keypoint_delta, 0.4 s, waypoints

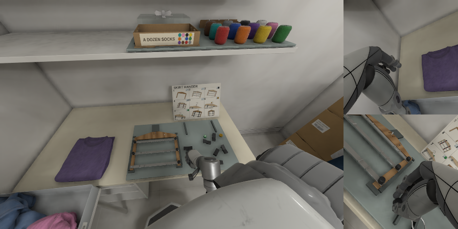R 111 705 273, 0 100 0, -35 0 94, 9, tips 16 37 134, 25 61 135, 7 63 135, -11 47 60. L -606 364 94, 0 100 0, 48 0 -88, 104, tips 9 10 133, 25 -112 135, 6 -113 135, -11 -113 131. Base. Head -29 46. Camera 1535, 0 72 70, 100 0 0

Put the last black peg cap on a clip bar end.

R355499497496501509502501492t499514496i498492497m500493497r500500500 L499500499501501501501501501 B500500500
